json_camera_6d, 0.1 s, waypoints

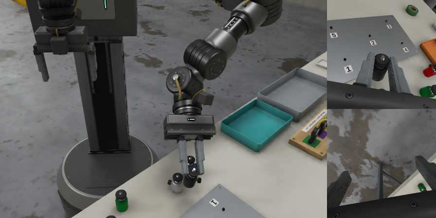R -237 -85 733, -2 82 58, 100 -2 6, 110. L 64 131 628, 5 92 -40, -98 -2 -18, 23. Camera 576, 2 -82 -58
{"right": {"position": [-0.237, -0.085, 0.733], "rotation": [-0.063, -0.577, 0.814, 0.998, -0.021, 0.062], "gripper": 0.110}, "left": {"position": [0.064, 0.131, 0.628], "rotation": [0.175, -0.398, -0.901, -0.983, -0.022, -0.181], "gripper": 0.023}}

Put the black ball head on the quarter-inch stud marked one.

{"right": {"position": [-0.237, -0.085, 0.733], "rotation": [-0.063, -0.577, 0.814, 0.998, -0.021, 0.063], "gripper": 0.110}, "left": {"position": [0.077, 0.148, 0.631], "rotation": [0.064, -0.553, -0.831, -0.991, 0.065, -0.119], "gripper": 0.000}}
